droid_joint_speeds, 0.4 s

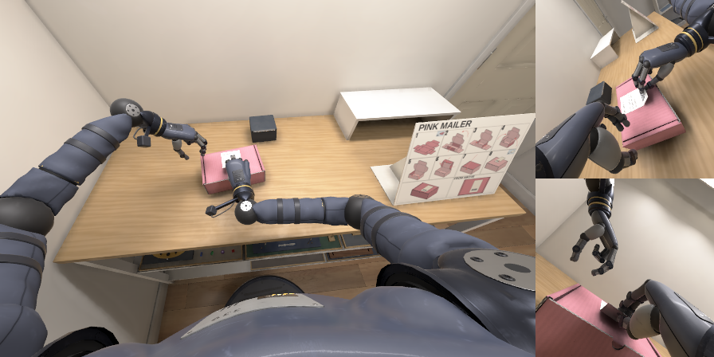R joints 40 16 -84 98 -46 -74 92, 562 43 896, 77 8 -64, 64 6 77, 0, tips 15 42 123, 23 53 125, 5 52 124, -10 43 56, -22 42 51. L joints 65 38 -62 73 -84 69 131, 613 173 932, 0 -2 -100, -27 96 -2, 40, tips 15 -19 124, 23 -74 125, 6 -74 125, -10 -41 66, -21 -39 59. Torso joints 711. Base. Head -10 55. Camera 122 -12 1412, 57 -10 -81, -18 -98 0

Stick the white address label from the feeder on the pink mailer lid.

[0.00, 0.01, 0.01, 0.02, 0.01, 0.00, -0.01, 1.00, 0.000, 0.000, 0.000, 0.000, 0.000, 0.000, 0.000, 0.000, 0.000, 0.000, 0.000, 0.000, 0.000, 0.000, 0.000, 0.00, 0.00, 0.00, 0.00, 0.00, 0.00, 0.00, 0.58, 0.000, 0.000, 0.000, 0.000, 0.000, 0.000, 0.000, 0.000, 0.000, 0.000, 0.000, 0.000, 0.000, 0.000, 0.000, 0.000, 0.000, 0.000, 0.000, 0.00, 0.00]
